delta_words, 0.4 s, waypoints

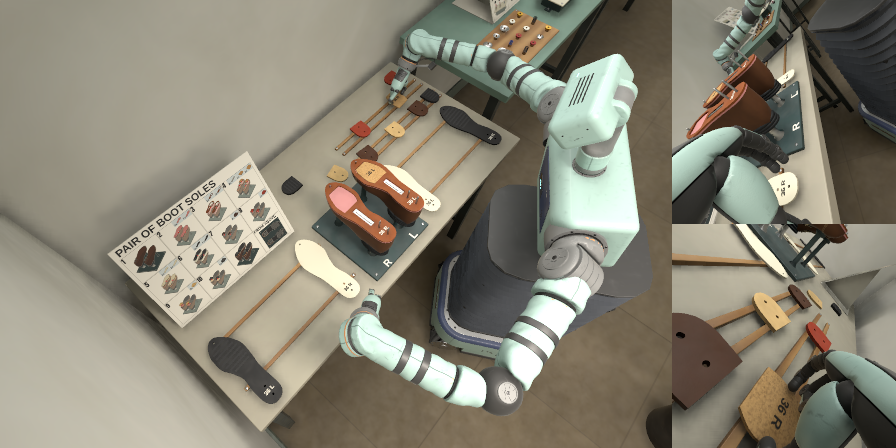R 216 1144 1132, 0 100 0, -64 0 -77, 33, tips 13 8 92, 13 70 92, 6 38 53. L 80 1023 294, 0 100 0, -22 0 -98, 63, tips 13 -1 105, 18 -77 105, 3 -77 105. Base. Camera 1158, 0 88 47, 100 1 0

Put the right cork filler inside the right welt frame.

R up 11 close 16t501507499i501493498m500500500 L right 0 tipaway 0 open 1t500501500i500500500m500500500 B500500500
